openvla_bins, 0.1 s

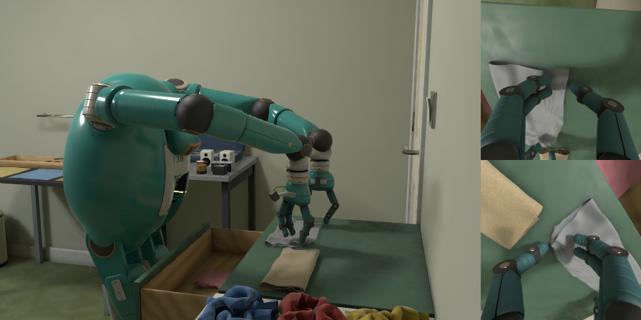R 148 197 1425, -1 97 22, -52 -19 83, 39, tips 0 -28 145, 12 27 146, -12 28 146. L 236 176 1605, 0 99 11, 96 3 -28, 26, tips 0 23 145, 12 -21 147, -12 -21 146. Base. Camera 1299, -1 -98 -17

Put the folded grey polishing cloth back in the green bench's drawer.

128 126 128 128 128 128 80 128 128 128 128 128 128 128 128 128 128 126 127 128 128 127 54 128 128 128 128 128 128 128 128 128 128 128 128
